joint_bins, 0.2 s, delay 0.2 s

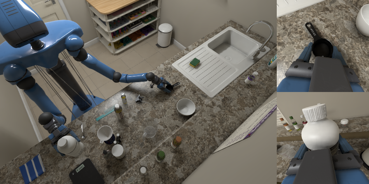R joints -5 47 115 4 -82 -2, 719 -139 359, 97 17 -18, 17 -99 0, 90. L joints 41 42 69 -3 -61 3, 642 713 25, 55 53 -64, 69 -72 -1, 67. Torso joints 582. Base. Camera 1105 78 1215, -43 28 -86, 60 80 -4

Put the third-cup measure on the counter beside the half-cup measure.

128 128 128 128 128 128 229 128 131 133 128 120 128 178 128 128 128 128
